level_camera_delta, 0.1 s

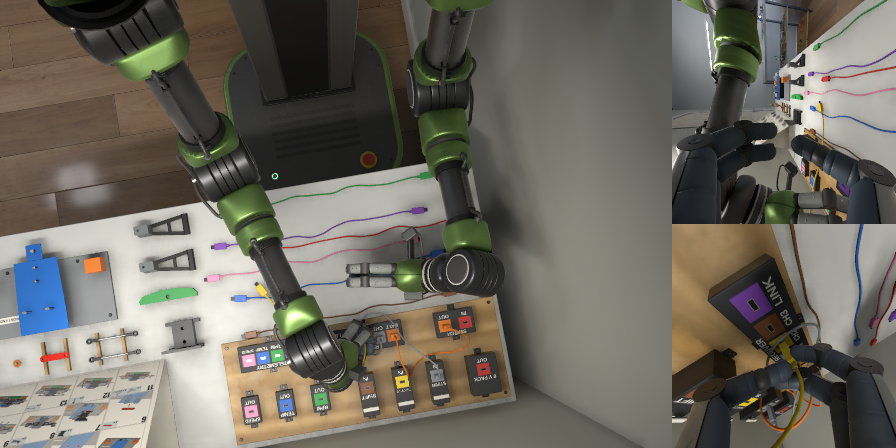R 67 1355 -127, 48 84 24, 14 -34 93, 0, tips 0 -1 125, 12 14 134, -12 -4 126. L 25 1246 2, -97 25 -1, 25 97 -4, 13, tips 0 16 130, 12 -15 131, -12 -14 130. Base. Camera 1401, 0 100 8, 100 0 0

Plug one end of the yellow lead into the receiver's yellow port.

R501514500500495500500t500519482i500471479m500489492 L500500500500500500501t500501500i500500500m500500500 B500500500
